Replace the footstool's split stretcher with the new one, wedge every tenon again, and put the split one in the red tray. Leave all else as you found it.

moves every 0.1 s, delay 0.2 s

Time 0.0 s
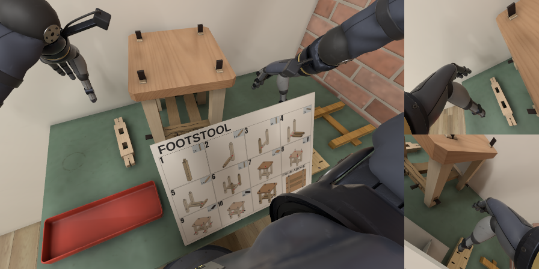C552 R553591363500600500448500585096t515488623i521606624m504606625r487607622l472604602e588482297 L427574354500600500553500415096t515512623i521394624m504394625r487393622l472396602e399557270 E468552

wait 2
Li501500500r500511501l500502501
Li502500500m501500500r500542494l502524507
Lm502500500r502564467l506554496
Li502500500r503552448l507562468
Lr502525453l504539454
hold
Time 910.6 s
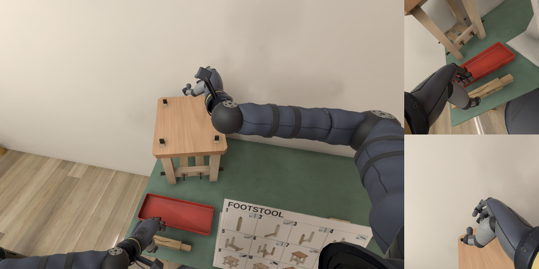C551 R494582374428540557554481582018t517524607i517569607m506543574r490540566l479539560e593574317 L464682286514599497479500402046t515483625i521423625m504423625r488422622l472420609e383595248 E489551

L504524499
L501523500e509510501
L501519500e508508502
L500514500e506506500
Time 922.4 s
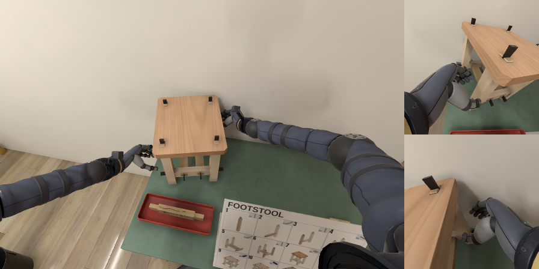C551 R522658403428566522529500596054t515513624i521581625m504581625r488582622l472584609e589588312 L457656350575566505507500400054t515488624i521419625m504419626r487418622l473416609e384582269 E489551

R490500503 L510499501
R490500503 L511499501
R490500503 L511499501
R491499503 L510500501
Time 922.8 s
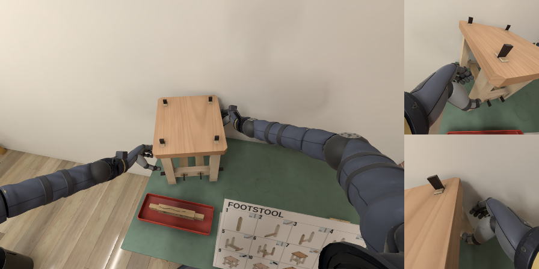C551 R519658404428566522529500596054t515513624i521581625m504581625r488582622l472584609e586588313 L460656350575566505507500400054t515488624i521419625m504419626r487418622l473416609e386583269 E489551

R491499503 L510500500
R489499502 L511500500
R490500503 L511500501
R493500502 L508499501
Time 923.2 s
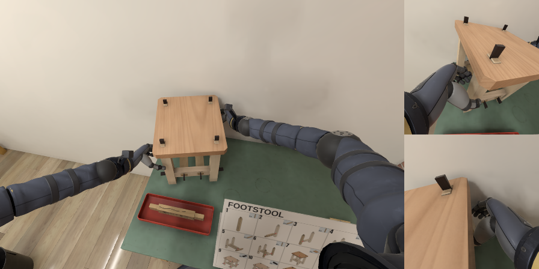C551 R515658406428566522529500596054t515513624i521581625m504581625r488582622l472584609e583588315 L465656351575566505507500400054t515488624i521419625m504419626r487418622l473416609e387585270 E489551

R496500501
hold
hold
hold
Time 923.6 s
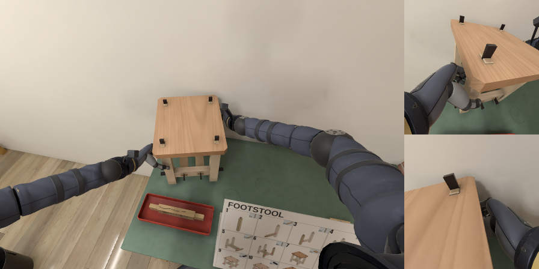C551 R511658406428566522529500596054t515513624i521581625m504581625r488582622l472584609e580589315 L468656351575566505507500400054t515488624i521419625m504419626r487418622l473416609e389586271 E489551

hold
hold
R501501499
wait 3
Rt500505500i500495500m500495500r500495500l500495500 Lt500495500i500505500m500505500r500505500l500504500
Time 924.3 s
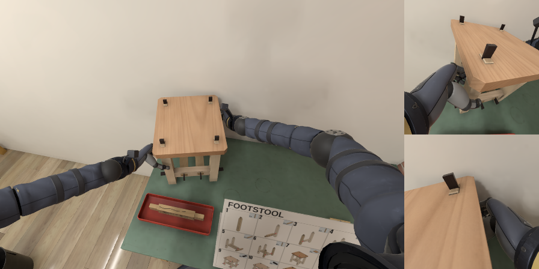C551 R512658406428566522529500596054t515513624i521581625m504581625r488582622l472584609e580589315 L468656351575566505507500400054t515488624i521419625m504419626r487418622l473416609e389586271 E489551

hold
Ri500495500m500495500r500495500l500495500 Lt500495500i500505500m500505500r500505500l500504500
Rt500504500i500495500m500495500r500495500l500495500 Lt500496500i500505500m500505500r500505500l500504500
Rt499504500i500495500m500495500r500495500l500495500 Lt500496500i500505500m500505500r500505500l500504500
Ri500495500m499500500r500495500l500495500 Lt500496500i500505500m500505500r500505500l500504500
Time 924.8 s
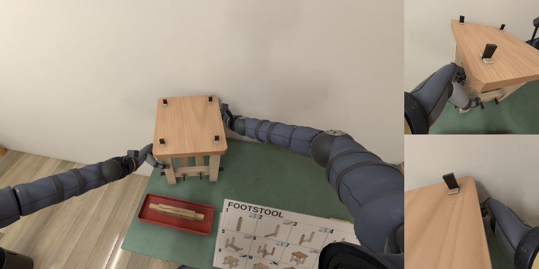C551 R512658406428566522529500596045t516517624i521576625m504577625r488577622l472579609e580589315 L468656351575566505507500400045t515484625i521423625m504424625r487423622l473420609e389586271 E489551

Rt500504500i500495500r500495500l500495500 Lt500496500i500505500m500505500r500506500l500504500
Rt500504500i500495500r500495500l500495500 Lt500496500i500505500m500506500r500506500l500504500
Rt501505499i500498499m500497499r500499500 Lt500495500i500501500m500500499r500506500l500504500
Rt502519496i500492498m501494499r500497499 Lt500494499i500504499m500502499r500502499l500507500
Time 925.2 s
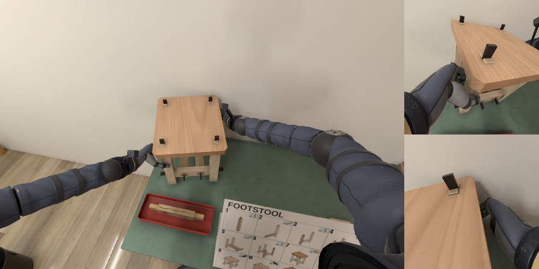C551 R512658406428566522529500596039t515520625i521571625m504576626r488572622l472573609e580589315 L468656351575566505507500400036t515479625i521429626m504429626r487429622l473425609e389586271 E489551

Rt503531490i500485496m501490498r500495498 Lt501481495i499510497m500506498r500504499l500507500
Rt503534488i500482495m500490497r500494498 Lt503469489i499517495m501510497r501506498
R501499500500499500500t503534488i499481495m500489497 Lt504466487i499519494m501511496
R501499500500498500500m500488497l500498500 Lt504466487i500520494m501512496
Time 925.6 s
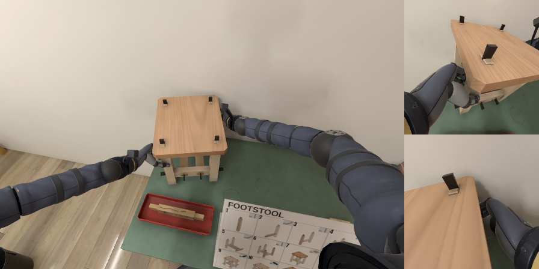C551 R512658406428566522529500596035t515523624i521570625m504574625r488572622l472569609e580589315 L468656351575566505507500400032t515477625i521431625m504430625r487430622l473432609e389586271 E489551

R501499500500497501500t504533488i499481494 Ll500501500
R501499500500496501500
R500499500500496500500
R500499500500496500500
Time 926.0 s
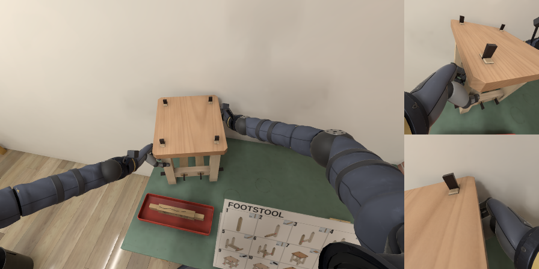C551 R512658406427566520526500597033t515523624i521569625m504573625r487571621l472568609e580589315 L468656351575566505507500400030t516476624i522431625m504430625r488430622l473435609e389586271 E489551

hold
hold
hold
hold
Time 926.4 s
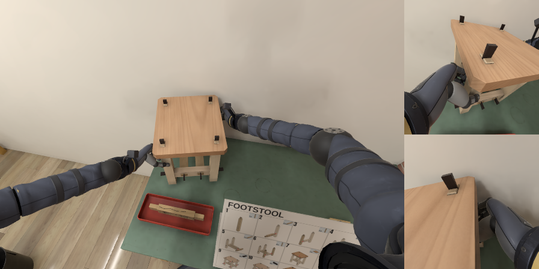C551 R512658406426565516521500598032t515524624i521569625m504573625r487570621l472568609e579588316 L468656351575566505507500400030t516476624i522431625m505431625r488430622l473435609e389586271 E489551

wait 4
R499498499
hold
hold
R499494499 L500496499
R499490498 L500492498
R499487497 L501489497
R500485495500500500500 L501486495
R502485491 L502485491501500499500
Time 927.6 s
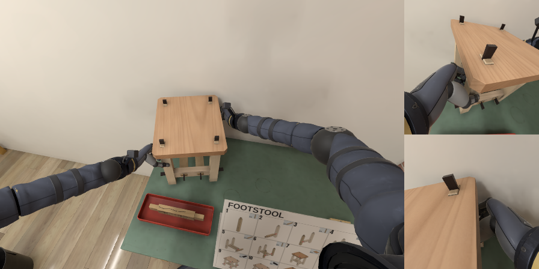C551 R512657405426566515521500598032t514524624i521569625m504573625r487571621l472568609e580587316 L468656350575566505507499400030t515476624i522431625m504431625r488431622l473435609e388586270 E489551

R503485488 L503485488
R505485485t509533488i499481494r502494499 L502484486
R504485486 L502486487
R503489491 L502490491
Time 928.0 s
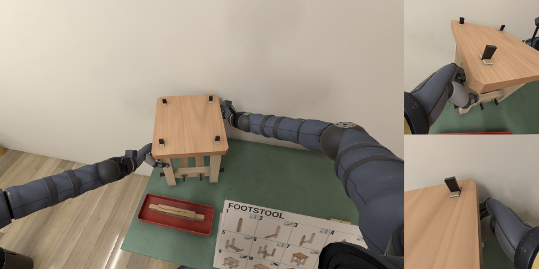C551 R512653403426566515521501598031t511524624i521569625m504573626r487571621l472568609e585583315 L469652347575566505508499400030t514476624i522432625m504431625r488431622l473435609e386585267 E489551

Lt507466487m500511497
L499496498
Rt510533488
hold
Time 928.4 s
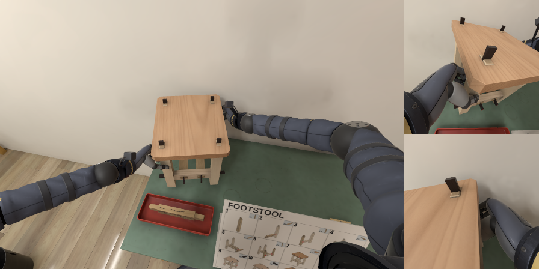C551 R513651400426566515520500598031t512524624i521569625m504572626r487571621l472568609e589582315 L469649345575566506508500400030t513476624i522432625m504431625r488431622l473435609e384585265 E489551

R501494497
R501493497 L501495496
R501493496 L501495494
Rt511533487 Lt508465487
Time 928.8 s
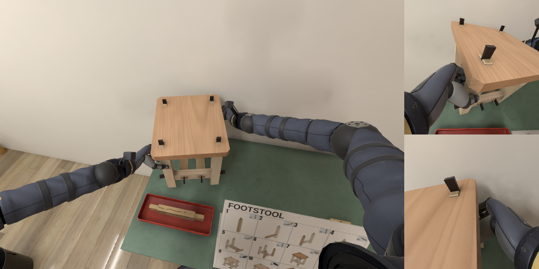C551 R513651400426566515520501598032t512524624i521569625m504572626r488571621l472568609e589582315 L469649345575566505507500400030t514476624i522432625m504431626r488431622l473435609e384584265 E489551

R501494497
Re500499502
hold
hold
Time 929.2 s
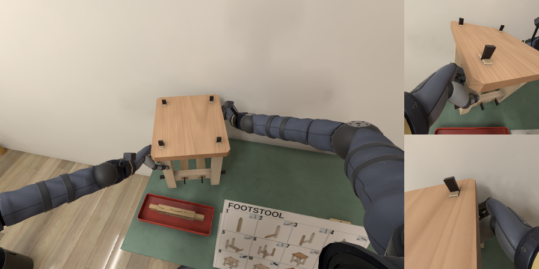C551 R513651399426566515520500598031t512524624i521569625m504572626r488571621l472568609e590581315 L469649344575566506508500400030t514476624i522432625m504431626r488431622l473435609e384585264 E489551

hold
Rt512533487m500490496
R501494497500501501500
B500500499
hold
R501495498 B500500498
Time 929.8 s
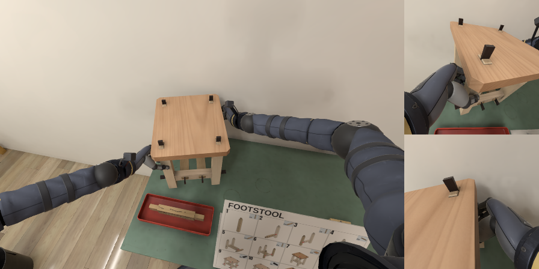C551 R513650399426566515520501598032t513524624i521569625m504573626r488571621l472568609e590581315 L469649344575566505507500400030t514476624i522432625m504431626r488431622l473435609e384585264 E489551

B500500497
B500500495
B500500495
Rt513533487 Lt508465487r500506498 B500500495
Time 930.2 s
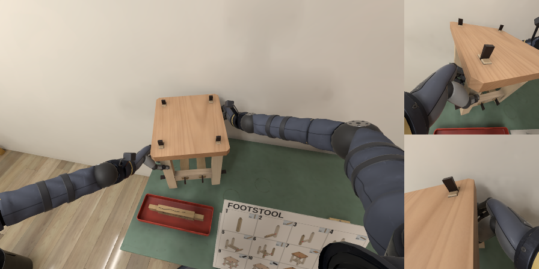C551 R513650399426566515520501598032t513524624i521569625m504573626r488571621l472568609e589581315 L469649344575566505507500400030t514476624i522432625m504431626r488431622l473435609e384585264 E489551

B500500495
B500500494
B500500493
B500500493
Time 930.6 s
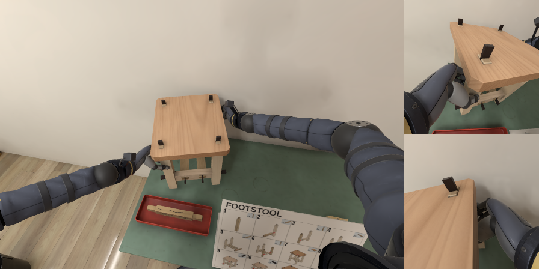C551 R513650399426566515520501598032t514524624i521569625m504573626r488571621l472568609e589581315 L469649344575566505507500400030t515477624i522432625m504431626r487432622l473435609e384585264 E489551

B500500492
B500500492
B500500492
B500500492
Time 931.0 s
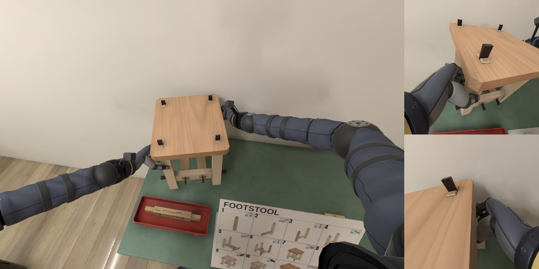C551 R513650399426566514520501598032t514524624i521569625m504573626r488570621l472568609e589581315 L469649344575566505507500400030t515477624i522432625m504432626r487432622l473435609e384585264 E489551

B500500491
B500500491
B500500491
B500500491
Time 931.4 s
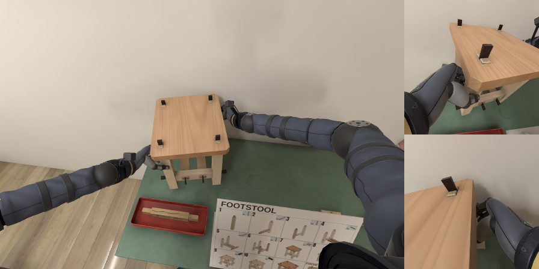C551 R513650399426566514520501598032t514524624i521569625m504573626r488570621l472568609e589581315 L469649344575566505507500400030t515477624i522432625m504432626r487432621l473435609e384585264 E489551

B500500491
B500500491
B500500491
B500500491
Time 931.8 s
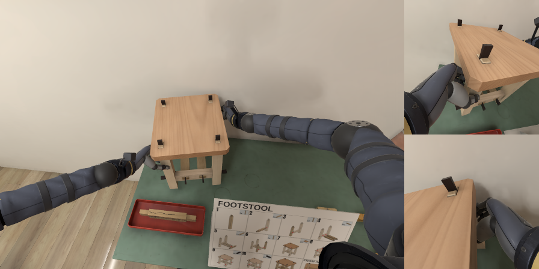C551 R513650399426566514520501598032t514524624i521569625m504573626r488570621l472568609e589581315 L469649344575566505507500400030t515477624i522432625m504432626r487432621l473435609e384585264 E489551

B500500491
B500500492
B500500492
B500500492
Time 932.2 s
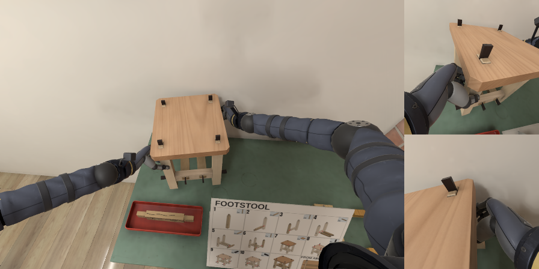C551 R513651399426566514520501598032t514524624i521569625m504573626r488570621l472568609e589581315 L469649344575566505507500400030t515477624i522432625m504432626r487432621l473435609e384585264 E489551

B500500492
B500500493
Rt513533487i498480493 B500500494
B500500494
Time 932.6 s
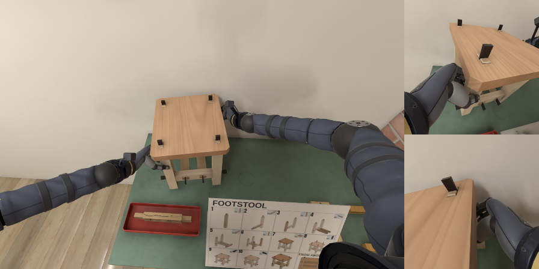C551 R513651399426566514520501598032t514524624i521569625m504573626r488570621l472568609e589581315 L469649344575566505507500400030t515477624i522432625m504432626r487432621l473435609e384585264 E489551

B500500495
B500500495
B500500496
B500500496
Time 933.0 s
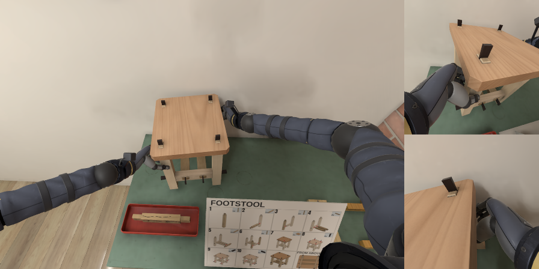C551 R513650399426566514520501598032t515524624i519569625m504573625r488570621l472568609e589581315 L469649344575566505507500400030t515477624i522431625m504432626r487432621l473435609e384585264 E489551

hold
B500500498
hold
hold
